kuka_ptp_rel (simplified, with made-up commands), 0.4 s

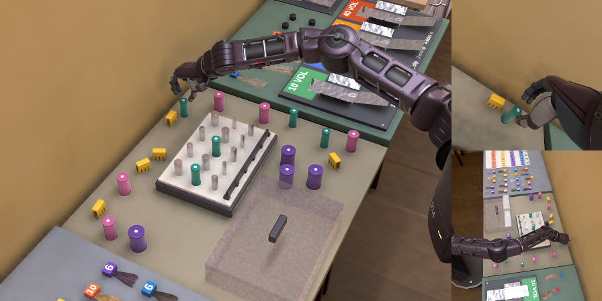R joints 102 49 -123 52 74 -40 54, 659 -469 75, 14 -9 -99, 82 -54 17, 30, tips 12 18 105, 20 60 105, 5 60 106, -8 34 56, -18 33 50. Torso joints 548. Base. Camera 492 725 1049, 4 -71 -70, -100 -4 -1

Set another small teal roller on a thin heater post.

PTP_REL {A1 -0.22, A2 -0.37, A3 0.06, A4 -0.66, A5 0.15, A6 -0.06, A7 -0.46}
GRIP(29.8)
